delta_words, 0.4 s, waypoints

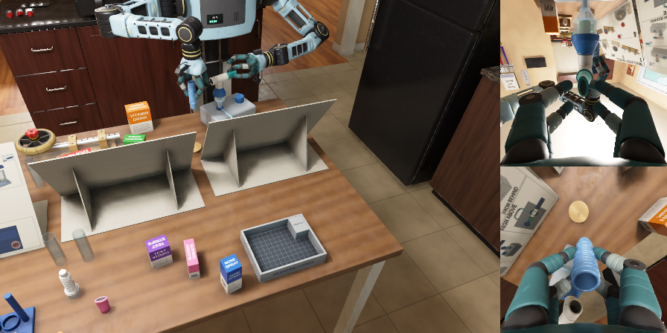R -171 668 1139, 1 100 1, -90 1 43, 18, tips 19 -16 131, 19 19 130, -19 3 129, -19 -7 129. L -40 642 1273, -82 0 -57, 57 -2 -82, 30, tips 19 23 130, 19 -23 131, -19 -23 131, -19 23 131. Base. Camera 1731, 2 66 75, 100 -3 0

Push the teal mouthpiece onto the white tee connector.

R left 9 up 16 near 1 tipaway 11 cw 5 tipright 12 close 15t500515494i500475488m500481489r500520488 L right 36 up 12 away 27 tipaway 0 close 1t500500500i500500500m500500500r500500500 B500500500
